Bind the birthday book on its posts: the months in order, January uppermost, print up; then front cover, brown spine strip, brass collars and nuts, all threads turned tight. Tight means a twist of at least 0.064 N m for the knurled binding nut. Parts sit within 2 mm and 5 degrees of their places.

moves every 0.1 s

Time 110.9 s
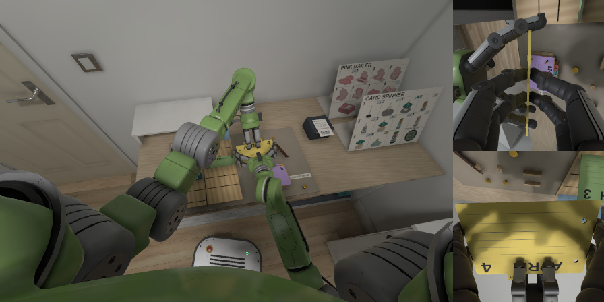C558 R530663350497553585402516486126t518417642i518585641m482585641r482416641e556636224 L527654352519585452496550587000t518506645i518494645m482494645r482506645e481593313

Rt500511504i500479507m500479507r500521507
Rt500521506i500465509m500464509r500535509
Rt500523507i500464509m500464509r500537509
Ri500466509
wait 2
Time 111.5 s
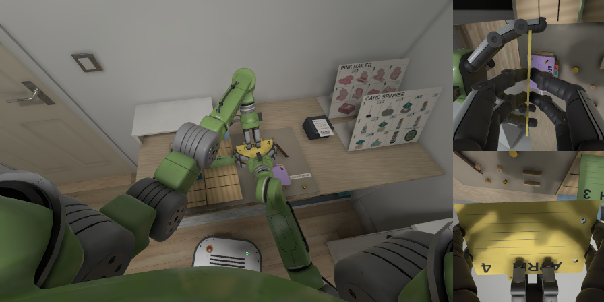C558 R530663350497553585402516486126t518419642i518581641m482581641r482419641e556636224 L527654352519585452496550587000t518506645i518494645m482494645r482506645e481593313

Lt500489494i500516492m500516492r500484492
Lt500501500i500501500m500501500r500499500
Li500499500m500499500r500501500
Lt500501500i500499500m500499500r500501500
Lt500501499i500498499m500498499r500501499
Lt500502499i500498499m500498499r500502499
Lt500506500i500494500m500494500r500507500
Lt500507501i500494501m500494501r500507501
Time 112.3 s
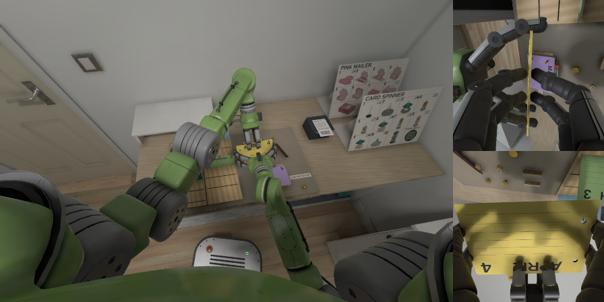C558 R530663350497553585402516486126t518419641i518581641m482581641r482419641e556636224 L527654352519585452496550587006t518511645i518489645m482489645r482511645e481593313

Lt500504501i500495501r500505501
Lt500502501i500497501m500497501
hold
hold
R500500498 L498496501
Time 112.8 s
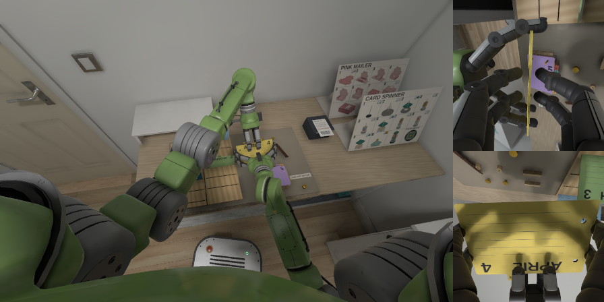C558 R530663350497553585402516486126t518419641i518581641m482581641r482419641e556636224 L527654352519585452496550586016t518516647i518484646m482484646r482516646e481593313

R500503497 L497490505
R501507494 L493480509501500500500
R502511492 L487471513502500501500
R506513491496500500500 L477473509506499503500e490490496
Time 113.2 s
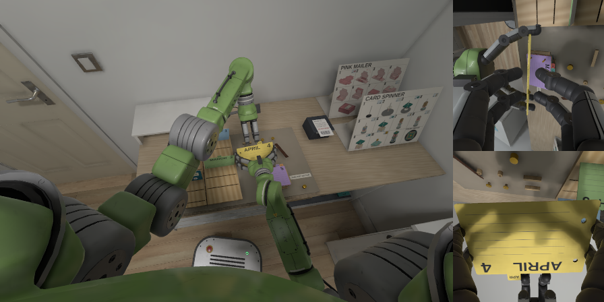C558 R531667348497553585402516486126t518419641i518581641m482581641r482419641e557636222 L523645357519586453496548588016t518516647i518484646m482484646r482516646e480588315

R511513492489501500500e495499502 L468485497511498505500e483507475
R514512493484501500500i500467509r500536510e491502510 L461498486515498506500
R514512493482501499500e490503516 L460505483516498507500
R514511494481501499500e490499520 L463513487515498508500
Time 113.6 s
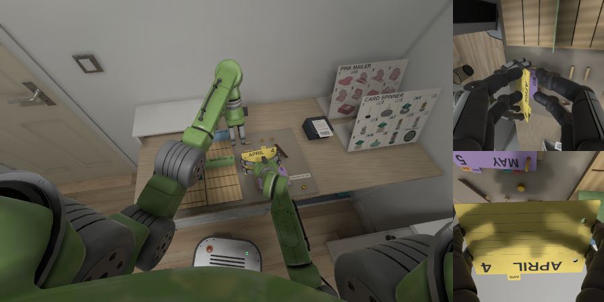C558 R537674345498570571402513484126t518419641i518581641m482581641r482418641e554637225 L508646354513596473489528595016t518516647i518484646m482484646r482516646e472595301

R515512495481501500500 L469528492514498508500
R516512496481501500500 L475540498514499507500
R517512496481501500500 L480546501514499506500
R517512496481502499500 L480546502512498506500
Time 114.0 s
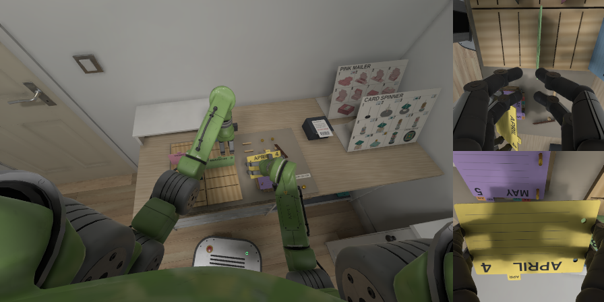C558 R544680343498586551402508482126t518419641i518581641m482581641r482418641e551637234 L498662354504600493485508599016t518516647i518484646m482484646r482516646e467613289

R516512495481502499500 L477543501509498505500
R516512494481501499500 L477533501506499503500
R516512494480501500500 L480523500
R516512495481501500500 L488511500
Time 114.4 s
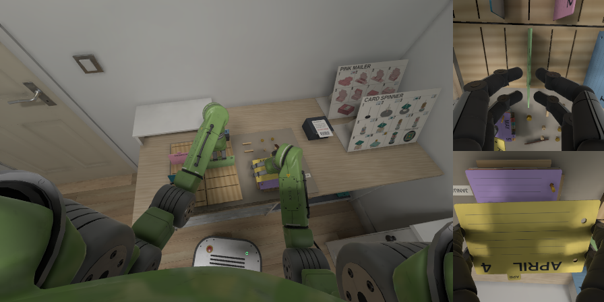C558 R550685341499597526402504482126t518419641i518581641m482581641r482418641e550635246 L490675355500600499483501599016t518516647i518484646m482484646r482516646e464623283

R516514496481502500500 L495504499501500500500
R515519496482501499500
R512524496485501499500
R508524496489501500500
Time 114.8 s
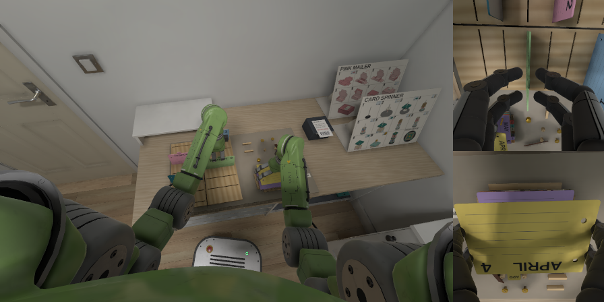C558 R556694338500600503401500483126t518419641i518581641m482581641r482418641e551634259 L489675354500600500483500599016t518516647i518484646m482484646r482516646e463624282

R504518497t500522507i500468509m500467509r500537510
R501510498
R500504498
hold
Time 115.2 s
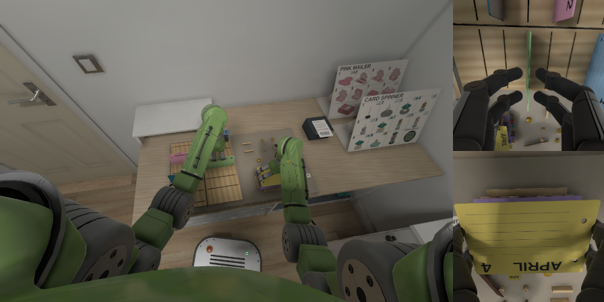C558 R557698338500600500401500484126t518419642i518581641m482581641r482419641e552634261 L489675354500600500483500599016t518516647i518484646m482484646r482516646e463624282

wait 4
L499500499
hold
hold
R499504500498500499500 L500505499
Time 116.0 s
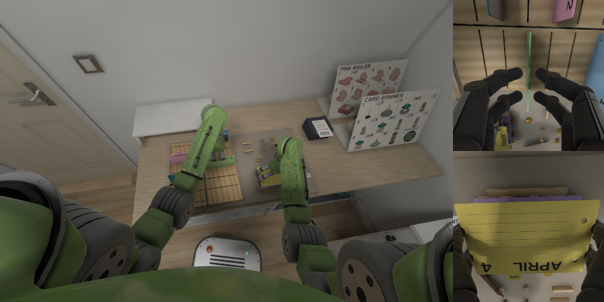C558 R557698338500600500401500484126t518419642i518581641m482581641r482419641e552634261 L489676354500600500483500599016t518516647i518484646m482484646r482516646e463624282

R499508500497500499500t500520506i500472508m500470508r500535509 L500511499
R499509500t500517506i500476507m500474508r500530509 L500521499
R500508499499500500500t500515506i500479507m500477508r500527509 L500527500t500497500i500502500m500502500r500498500
R500508499t500514505i500480507m500478507r500525508 L500525499t500495500i500505500m500505500r500496500
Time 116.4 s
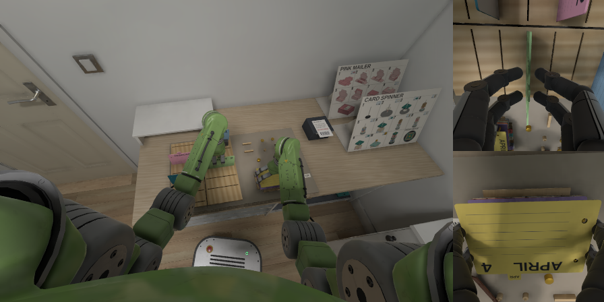C558 R556702338500600497401500484126t518419642i518582641m482582641r482419641e551634263 L489685354500600500483500599013t518514647i518485647m482485646r482515646e463627282

R500508499t500513505i500481507m500479507r500523508 L499516499t500495500r500496500
R500508499i500482507m500480507 L499507498t500495500i500505500m500505500r500496500
R500508499t500510504i500485506m500484506r500518507 Lt500495500i500505500m500505500r500496500
Rt500503502i500495503m500495503r500506503 L500500499t500495500i500505500m500505500r500496500
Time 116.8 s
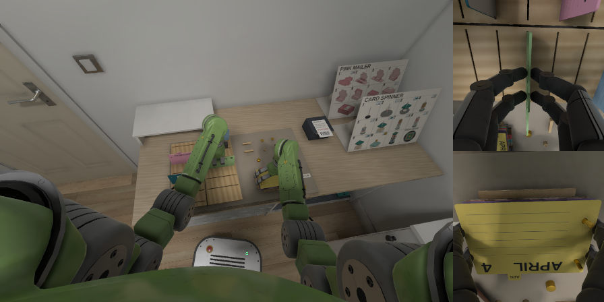C558 R557706338501600497401500484126t518419641i518582641m482582640r482418641e552635264 L489688354500600500483500599001t518508647i518491647m482491647r482510646e463628282

Rt500500499i500501500m500501500r500499500 Lt500495500i500505500m500505500r500495500
Rt500499499i500501499m500501499r500499499 Lt500500499i500501500m500501500r500495500
Rt500499499i500501499m500501499r500499499 Lt500495498i500507497m500506497r500495498
Rt500498499i500501499m500501499r500499499 Lt500486493i500519490m500519490r500483491
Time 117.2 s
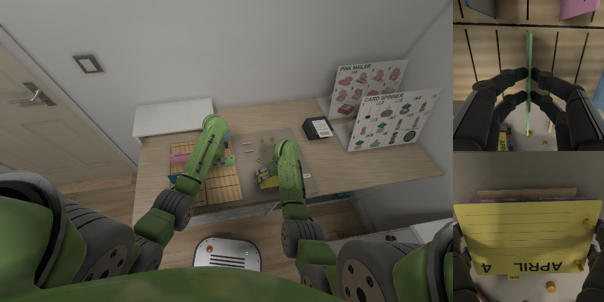C558 R557706338500600497401500484126t518417640i518585639m482585639r482416639e552635264 L489688354500600500483500599000t518507647i518493647m482493647r482507647e463628282

Rt500496497i500503497m500503497r500497497 Lt500478488i500530482m500530482r500473483
Rt500496497m500503498 Lt500476486i500533479m500533479r500470480
Rt500495497i500503498m500503498r500497498 Lt500477486
Rt500496498i500503499m500503499r500497499 Lm500531480
R499500499r500497499
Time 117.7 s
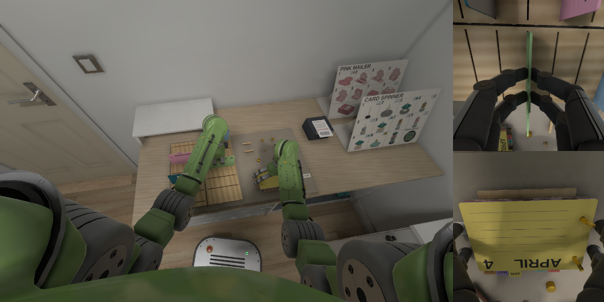C558 R557706338500600497401500484126t518411636i518589636m482589637r482412636e552635263 L489688354500600500484500599000t518506646i518494646m482494646r482506646e463628282

Rt500498499i500502499m500502499r500498499
R500498499 L500497499500500500500
R500490499r500499500 L500489499
R500480499r500499500 L501479500
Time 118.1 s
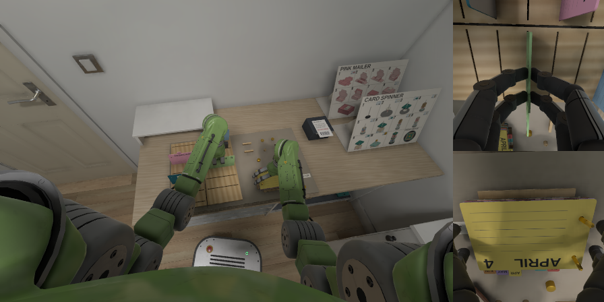C558 R557705338500600497401500484126t518409635i518591636m482590636r482410636e552635263 L489687354500600500484500599000t518506646i518494646m482494646r482506646e463628282

R498466498504499500500 L509465500
R497458495508499500500 L520456501
R495461493513499500500 L531453502
R494471491516499500500 L538456502499500500500
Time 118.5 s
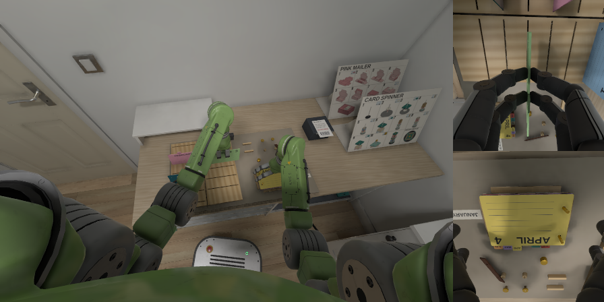C558 R556690337500600508401502483126t518409635i518591635m482590636r482409636e551634256 L497671355500600500484500599000t518506646i518494646m482494646r482506646e466621285

R493478490518499500500 L542461501496501498500
R492480491519499501500 L542466501492501496500
R490480492520499501500 L536476500487502494500
R488480494520499501500 L529486498483503493500
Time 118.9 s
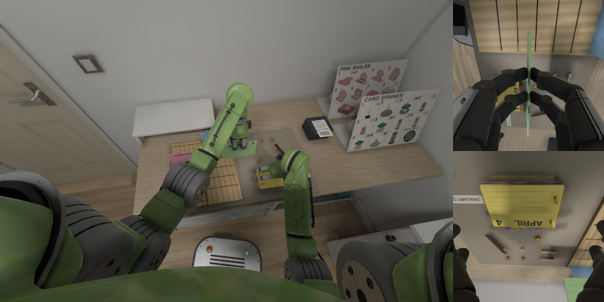C558 R552681335499594533402506483126t518409635i518591635m482590636r482409636e550635238 L513657356504599490485511598000t518506646i518494646m482494646r482506646e474609295

R486480495520499500500 L523494496482503492500
R484480496520499500500 L520497495482502491500
R481479498520499501500 L518499495482502491500
R479479500520499501500 L516499495483502492500
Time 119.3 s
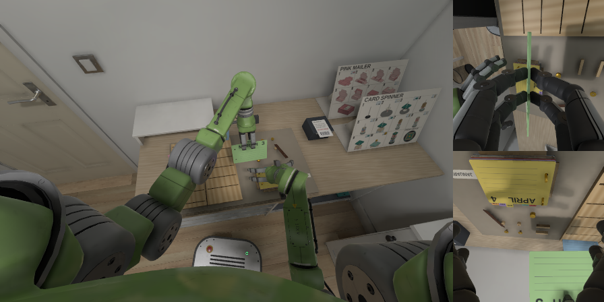C558 R546672334499582558402510484126t518409635i518591635m482590636r482409636e551635222 L523656353514592464492537592000t518506646i518494646m482494646r482506646e479598307

R476479502520499501500 L513499496487502494500
R473479504520499500500 L508499497492501496500
R471478505519499500500 L504499498496500497500
R471479505518499501500
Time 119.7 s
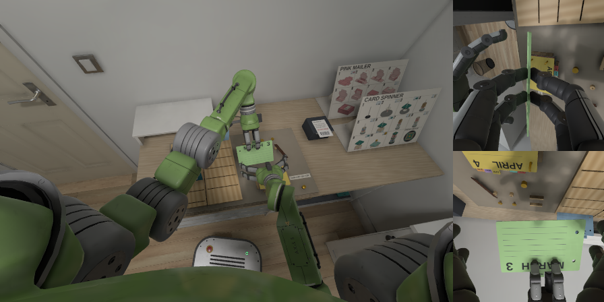C558 R536663337498563578402514486126t518409635i518591635m482590636r482409636e558634214 L527655352519585451496550586000t518506646i518494646m482494646r482506646e481593313

R476484504515499501500
R484489502510499501500
R492494501505499500500
R497498500
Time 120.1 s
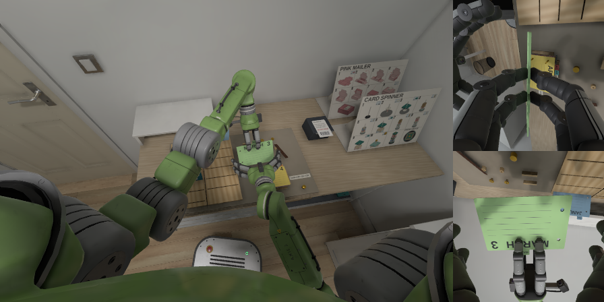C558 R529658338496551586402515487126t518409635i518591635m482590636r482409636e563634215 L527655352520585451496550586000t518506646i518494646m482494646r482506646e481593313

R499500499501500500500
hold
hold
hold
hold
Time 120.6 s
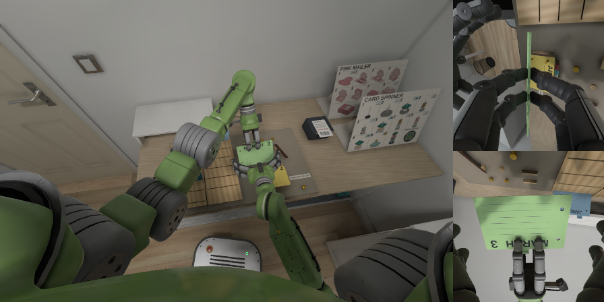C558 R529658338496550587402515487126t518409635i518591635m482590636r482409636e563634214 L527655352520585451496550586000t518506646i518494646m482494646r482506646e481593313

L498499499
hold
hold
L499499498
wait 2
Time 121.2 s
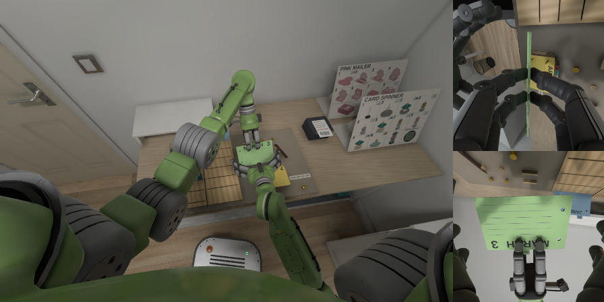C558 R529658338496550587402515487126t518409635i518591635m482590636r482409636e563634214 L527655352520585451496550586000t518506646i518494646m482494646r482506646e481594313

R499502504
R500506511499500500500
R501511520
R502513526499499500500
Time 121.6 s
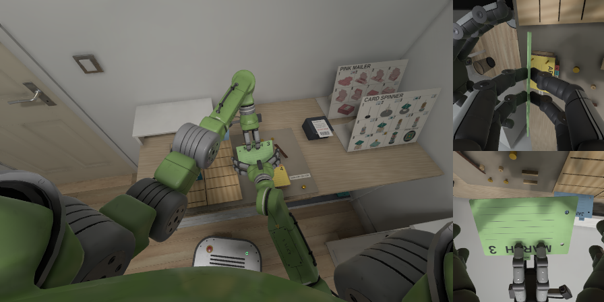C558 R529661343496551586402515487126t518409635i518591635m482590636r482409636e560636218 L527655352520585451496550586000t518506646i518494646m482494646r482506646e481593313

R502512524499499500500
R502508516499500500500
R501504507
L499499498
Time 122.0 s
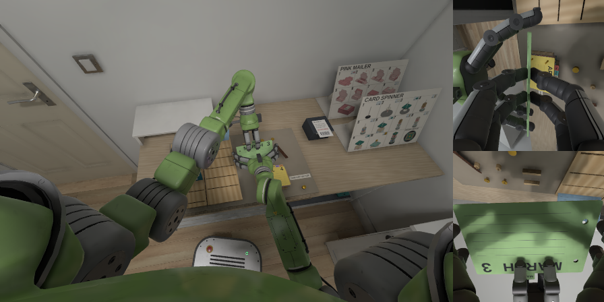C558 R530665350496552585402515486126t518409635i518591635m482590636r482409636e556638223 L527655352520585451496550586000t518506646i518494646m482494646r482506646e481593313

R499499498
Rt500502502i500498502m500498502r500504503
Rt500508506i500492506m500492506r500509506
Rt500512508i500488508m500489508r500512508
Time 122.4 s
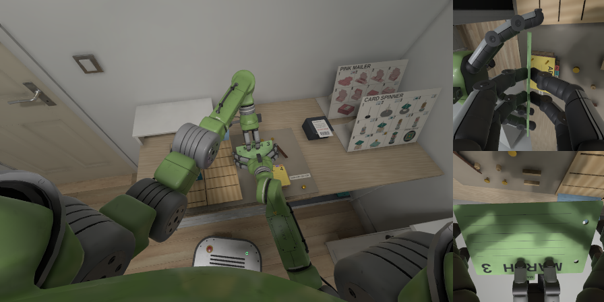C558 R530665350496552585402515486126t518412638i518588637m482588638r482413638e556638224 L527655352520585451496550586000t518506646i518494646m482494646r482506646e481594313

Rt500502501i500496502m500496502r500504502
Rt500507502i500487505m500486505r500514505
Rt500516506i500473509m500472509r500529509
Rt500523508i500463510m500463510r500539510
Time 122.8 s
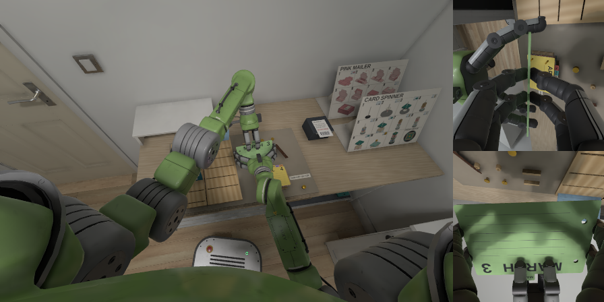C558 R530665350496552585402515486126t518419641i518582641m482582641r482418641e556638223 L527655352520585451496550586000t518506646i518494646m482494646r482506646e481594313

Rr500538510
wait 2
Lt500483490i500525485m500524486r500477486
Lt500494497i500509496m500509496r500492496
Lt500501500i500499500m500499500r500501500
Lt500501500
Lt500501500i500498500m500498500r500501500
Lt500501500i500498500m500498500r500501500
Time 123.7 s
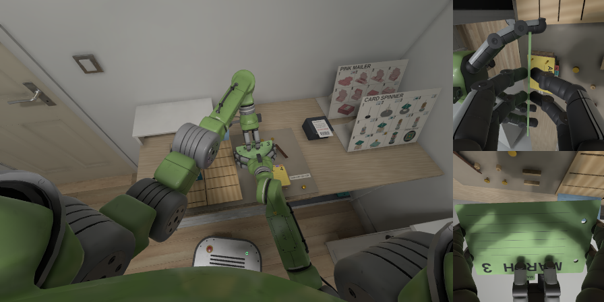C558 R530665350496552585402515486126t518419642i518581641m482581641r482419641e556638223 L527655352520585451496550586001t518509647i518491647m482492646r482509646e481594313

Lt500505500i500494500m500494500r500505500
Lt500508499i500493500m500493500r500508500
Lt500506500
Lr500503500
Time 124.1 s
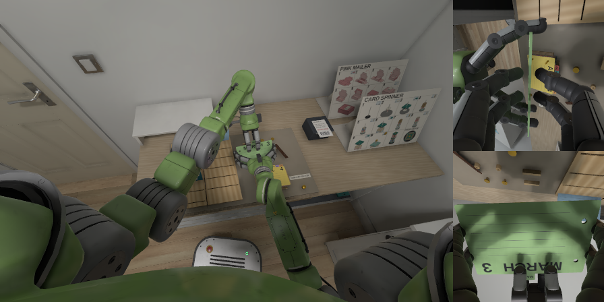C558 R530665350496552585402515486126t518419642i518581641m482581641r482419641e556638223 L527655352520585451496550586015t518516646i518485647m482485646r482516646e481593313

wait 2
R499500499 L499498500
R500502498 L497492503
R501505496 L494484507
R502509493499500499500 L487474511503500501500e496489504
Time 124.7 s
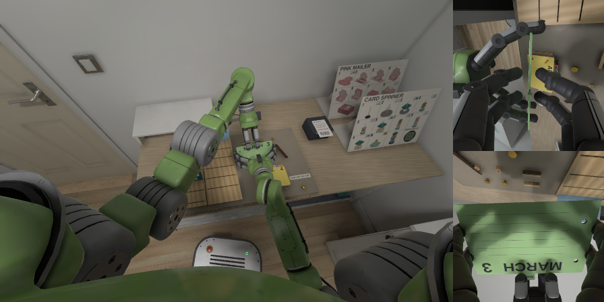C558 R530666350496552585402515486126t518419642i518581641m482581641r482419641e556638223 L525653354520585451496550586016t518516647i518484647m482484646r482516646e481591314

R503512492498500499500 L479471511506500503500e491493498
R508513491493500500500e500498498 L466482502511499505500e483504480
R513513492487501500500 L456496492514498506500
R515512493483501500500 L449509490513498506500
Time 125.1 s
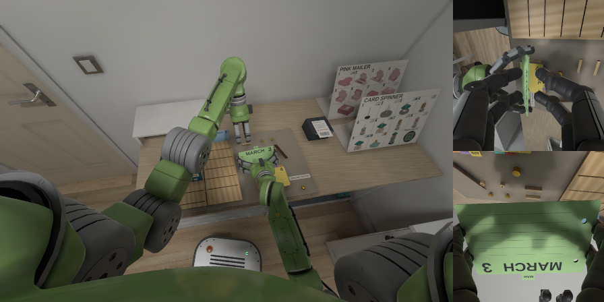C558 R534672347496560580402514485126t518419642i518581641m482581641r482419641e555638222 L513646355515592464492537592016t518516647i518484647m482484646r482516646e474593306

R514511494481501499500 L447515496511499505500
R515512495480501499500 L447520502508499505500
R516512496480501499500 L448522504508499505500
R516512496481502500500 L449522505508499504500
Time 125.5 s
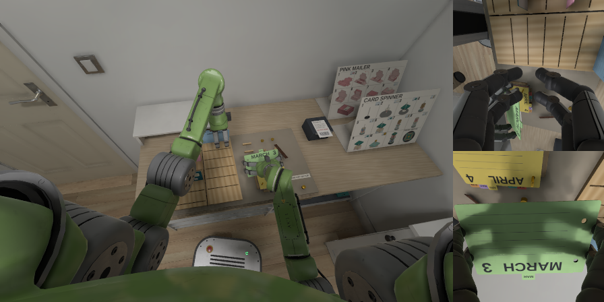C558 R540678345498579561402510483126t518419642i518581641m482581641r482419641e552638230 L492654357510597478488523597016t518516647i518484647m482484646r482516646e465604297

R516512495481502500500 L449522503508499504500
R516511494481501499500 L449521503508499504500
R516511494481501499500 L449521502508499504500
R515512495481501499500 L450520503508499504500
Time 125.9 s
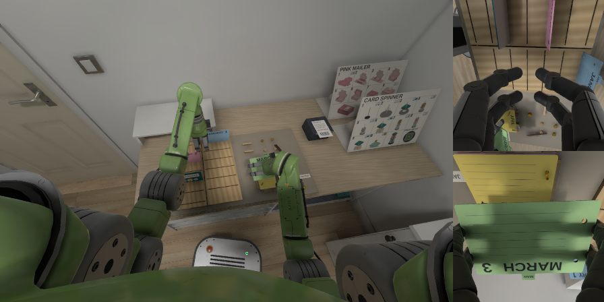C558 R547683342499592539402506482126t518419642i518581641m482581641r482419641e550638241 L471663358506599489486512598016t518516647i518484647m482484646r482516646e457616290

R516513495481502500500 L450521504508499504500
R516514495481502500500 L452523504507499504500
R516516495481501500500 L455524503506499503500
R514521496483501499500 L466520502
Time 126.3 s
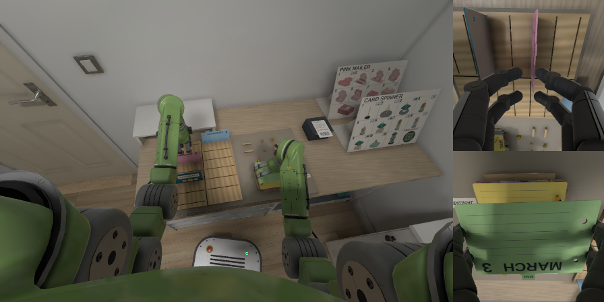C558 R554690339499599513401502483126t518419642i518581641m482581641r482419641e551636254 L451672360501600498484502599016t518516647i518484647m482484646r482516646e452625285

R511525496487501499500 L479515501502500501500
R507522497492500499500 L491507500
R503515498
L500499499
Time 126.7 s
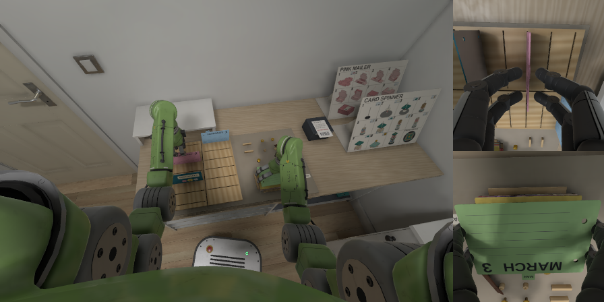C558 R557698338500600500401500483126t518419642i518581641m482581641r482419641e552635261 L445676361501600500484500599016t518516647i518484647m482484646r482516646e450627284

R500502498
L500499499
hold
R500499500
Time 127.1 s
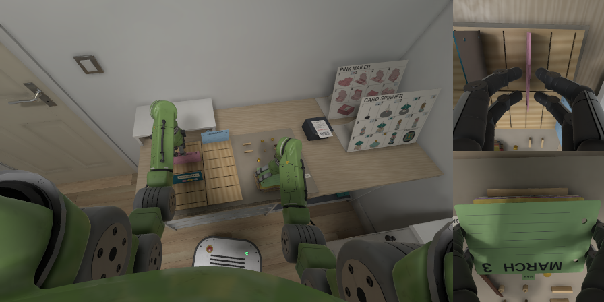C558 R557699338500600500401500483126t518419642i518581641m482581641r482419641e552636261 L445676361500600500484500599016t518516647i518484647m482484646r482516646e450627285

hold
L501499499
R501499500 L502499499
hold
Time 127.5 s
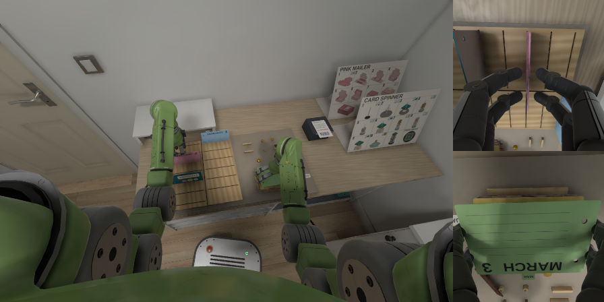C558 R557699338500600500401500483126t518419642i518581641m482581641r482419641e552636261 L446676361500600500484500599016t518516647i518484647m482484646r482516646e450627285

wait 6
R500499499
R500500499499501500500t500520506i500466509m500464509r500538509 L500502499
R500504498498501500500 L500507499
R499506498498501501500 L500515499
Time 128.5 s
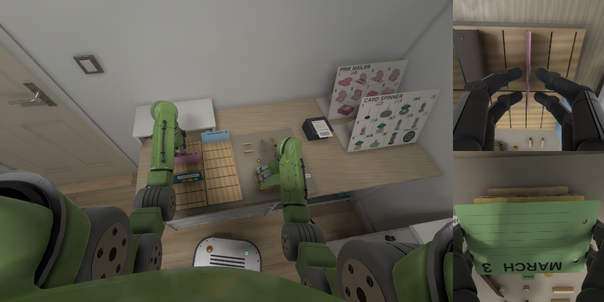C558 R557700338500600499401500484126t518420642i518581641m482581641r482419641e552635262 L446678361500600500484500599016t518516647i518484647m482484646r482516646e450627285

R499505498 L500524500
R500504499t500517506i500470508m500468509r500534509 L500527500t500495500i500505500m500505500r500496500
R500505499t500515505i500473508m500471509r500531509 L500522499
R500506499t500513505i500476508m500473509r500529509 L500512499501500501500t500495500i500505500m500505500r500496500
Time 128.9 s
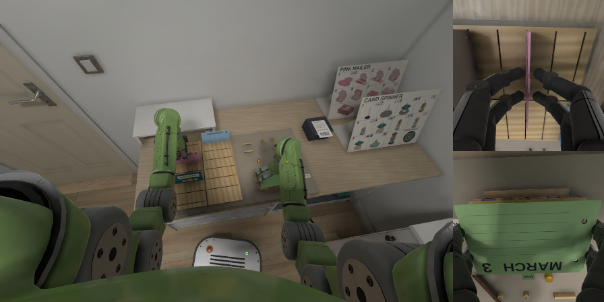C558 R557702338500600498401499485126t518419641i518581641m482581641r482419641e552636262 L446687361500600499484501599009t518512647i518487647m482488647r482514646e450630284

R500507499i500478508m500475508r500527509 L500505498t500495500i500506500m500505500r500496500
R500507499t500512505m500476508 Lt500495500i500505500m500505500r500496500
R501507499i500479507r500526509 Lt500495500i500506500m500505500r500496500
R500506499t500507503i500488505m500487505r500514506 Lt500499500i500501500m500505500r500496500
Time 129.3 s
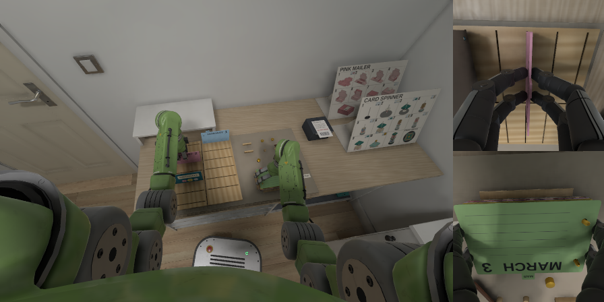C558 R557705338500600498401499484126t518419641i518581641m482582641r482418641e552636263 L446689361500600500484500599000t518508647i518492647m482492647r482509646e450630284

Rt500501500i500499501m500499501r500502501 Lt500500499m500500499r500495500
Rt500500499i500501500m500501500r500500499 Lt500494498i500508497m500506497r500495498
Rt500499499i500501499m500501499r500499499 Lt500485493i500521490m500519490r500483491
Rt500498499i500501499m500501499r500499499 Lt500478488i500531481m500530482r500473483
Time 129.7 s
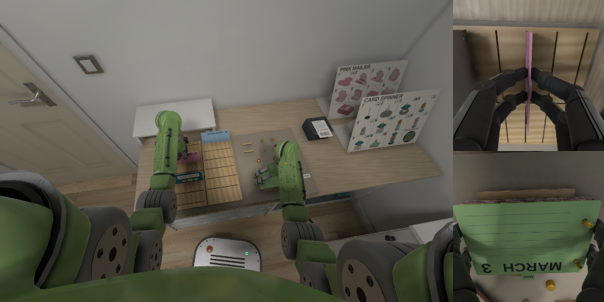C558 R557706338500600498401499485126t518417640i518584640m482584640r482416639e552636262 L446689361500600500484500599000t518507647i518493647m482493647r482507646e450630284

Rt500498498i500502498m500502498r500498499 Lt500476486i500534478m500533479r500470480
Rt500493496i500506496m500506496r500495497
Rr500495497
Ri500504498m500504498 L500495500
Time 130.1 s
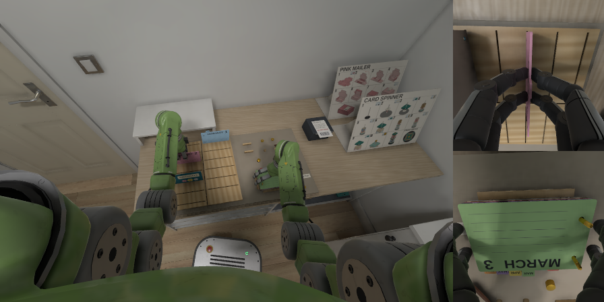C558 R557706338500600498401499485126t518411636i518589637m482589636r482412637e552636262 L446689361500600500484500599000t518506647i518494647m482494646r482506646e450630284

Rr500498499 L500486500
R500496499 L504475500
R500487499 L512462500
R500475498502500500500 L523456500
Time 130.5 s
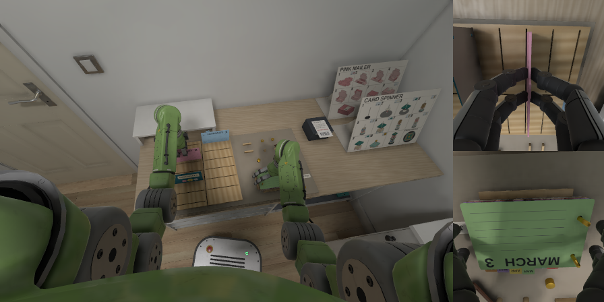C558 R557704338500600498401499484126t518409635i518590636m482591636r482410636e552636262 L448680361500600501484499599000t518506647i518494647m482494646r482506646e451628284

R499462497505500500500 L532456501
R497459495509500500500 L539459502
R494466493514499500500 L542462502498500499500
R493475491518499500500 L545467500496500498500
